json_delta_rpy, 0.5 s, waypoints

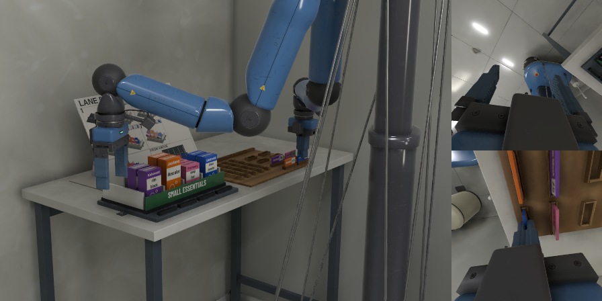R 189 -548 32, 0 0 -100, 92 -40 0, 4. L 494 328 175, 0 0 -100, 0 -100 0, 94. Base. Camera -153 1758 640, 25 -94 -25, -97 -26 0

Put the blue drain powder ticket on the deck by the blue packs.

{"right": {"position": {"x": 3.0, "y": 5.3, "z": 35.1}, "rotation": {"roll": -0.1, "pitch": 0.0, "yaw": 0.0}, "grip": 0.00}, "base": {"forward": -0.1, "left": 0.2, "turn_left": 0.0}}
